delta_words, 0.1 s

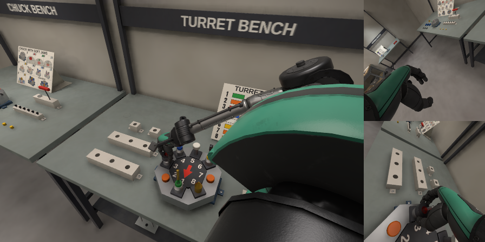R -62 559 482, -1 100 -2, -55 1 83, 34, tips 15 22 124, 24 69 126, 6 71 125, -10 42 56, -22 42 51. L -607 230 -119, 0 100 -1, 79 -1 -62, 43, tips 15 -17 125, 24 -76 125, 6 -76 125, -10 -41 66, -22 -39 59. Base. Head -51 38. Camera 678, 0 62 79, 100 0 0

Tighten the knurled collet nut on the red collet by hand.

R left 2 up 1 cw 27 close 15t504520495i498490498m500490497r500499501l500500500 L right 0t500500500m500500500r500500500l501500500
